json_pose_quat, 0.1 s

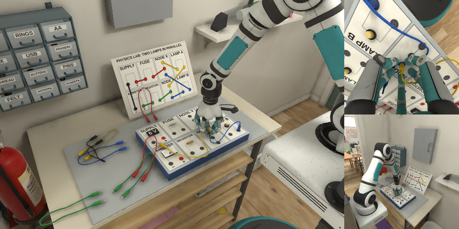R 471 154 80, -1 -5 -100, 17 98 -5, 32, tips 0 -25 147, 23 -8 147, 14 19 147, -14 19 147, -23 -8 147. Base. Camera -129 710 811, 66 -41 -63, -52 -85 1
{"arm": {"position": [0.471, 0.154, 0.080], "rotation": [0.003, -0.084, -0.996, 0.027], "gripper": 0.032, "thumb": [0.000, -0.025, 0.147], "index": [0.023, -0.008, 0.147], "middle": [0.014, 0.019, 0.147], "ring": [-0.014, 0.019, 0.147], "little": [-0.023, -0.008, 0.147]}, "base": [0.000, 0.000, 0.000]}

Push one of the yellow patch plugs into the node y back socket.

{"arm": {"position": [0.471, 0.154, 0.090], "thumb": [0.000, -0.024, 0.147], "ring": [-0.014, 0.020, 0.147], "little": [-0.024, -0.008, 0.147]}}
